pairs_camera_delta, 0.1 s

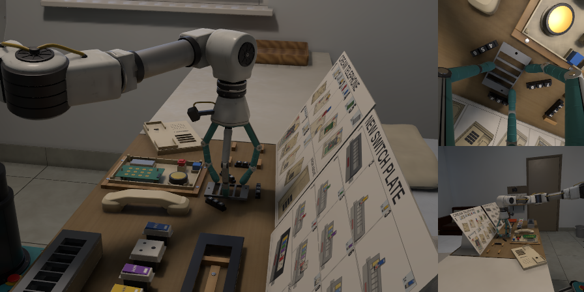R 20 82 1056, -2 92 40, 14 -39 91, 59, tips 0 -40 199, 28 19 198, -29 19 198. Camera 1295, 2 -92 -40

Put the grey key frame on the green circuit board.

position x=-27 y=-35 z=-6 rotation rx=+0.1 ry=+0.1 rz=-0.1 grip=-15 thumb thumb_x=+0 thumb_y=+5 thumb_z=-1 index index_x=-2 index_y=-4 index_z=-1 middle middle_x=+2 middle_y=-4 middle_z=-1
